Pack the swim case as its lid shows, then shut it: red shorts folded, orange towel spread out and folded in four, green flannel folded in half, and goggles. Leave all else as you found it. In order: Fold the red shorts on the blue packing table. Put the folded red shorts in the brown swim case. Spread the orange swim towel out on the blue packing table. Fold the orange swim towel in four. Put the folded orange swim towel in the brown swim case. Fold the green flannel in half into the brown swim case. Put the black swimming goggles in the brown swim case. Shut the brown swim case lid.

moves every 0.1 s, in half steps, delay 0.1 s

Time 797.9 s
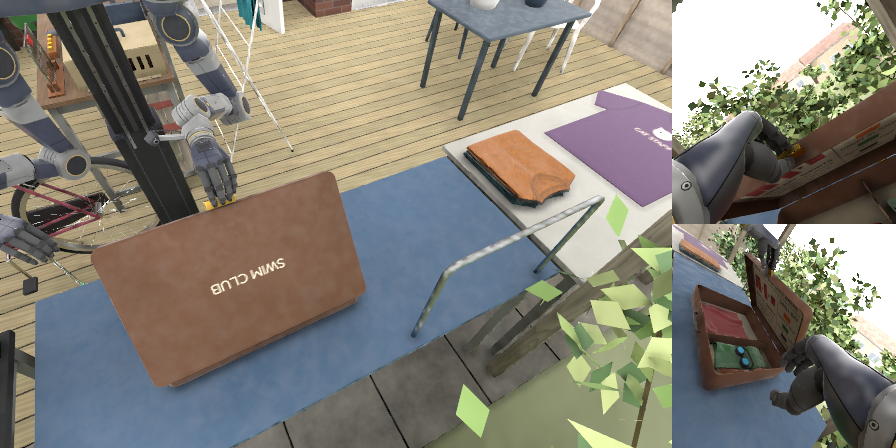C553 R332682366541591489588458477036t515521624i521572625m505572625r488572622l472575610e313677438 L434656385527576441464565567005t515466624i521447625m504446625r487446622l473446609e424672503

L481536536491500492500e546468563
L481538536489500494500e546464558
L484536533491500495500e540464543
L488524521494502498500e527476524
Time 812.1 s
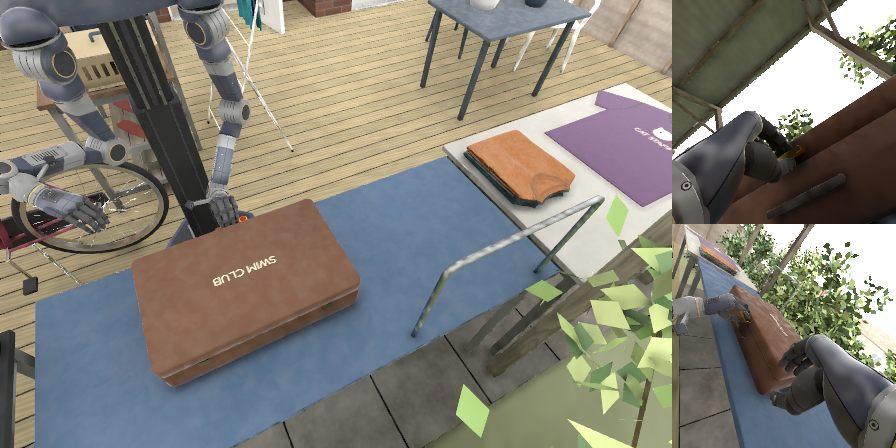C553 R337702403541591490588458477036t515521624i521572625m505572625r488572622l472575610e319697474 L418724417542520411491598518008t515468625i520445626m504445625r487446621l472444609e411697529

Lt500503499i499495500m500495500r500495500l500495500
Lt500510500i500486500m500488501r500491500l500490500
Lt500511500i500483499m500486500r500487500l498485501
Lt500507500i501482499m500489500r500487500l499487501
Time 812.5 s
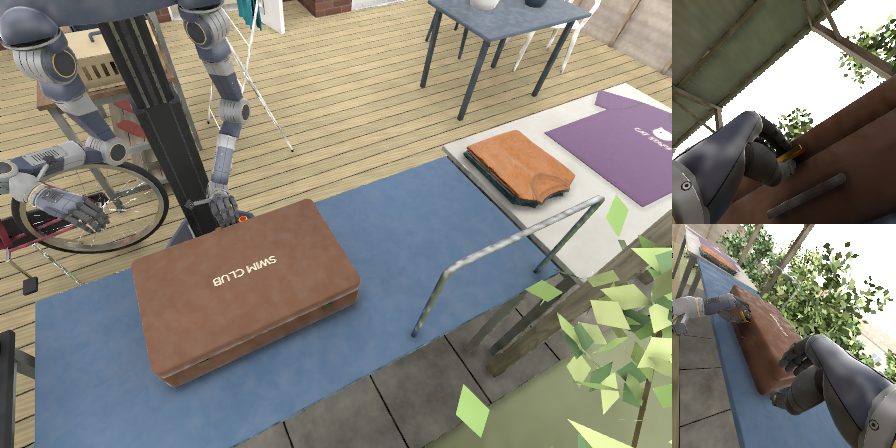C553 R338702403541591490588458477036t515521624i521572625m505572625r488572622l472575610e319697474 L418724418542520411491598519022t515475624i520438625m504437625r487438621l472436609e411697529

Li501486500m500492501l500492500
Li501494500m499494501
Li500502501
Li500505501m499494502
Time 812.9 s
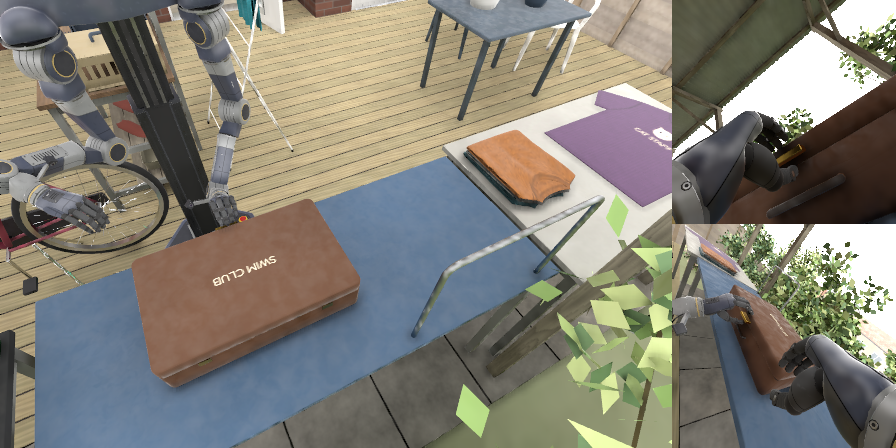C553 R337702403541591490588458477036t515521624i521572625m505572625r488572622l472575610e319697474 L418724418542520411491598518038t515479624i521422625m504430624r487427621l472425609e411697529

Lm500494502
Li500503500
Lm500494502
hold
Lm500493502
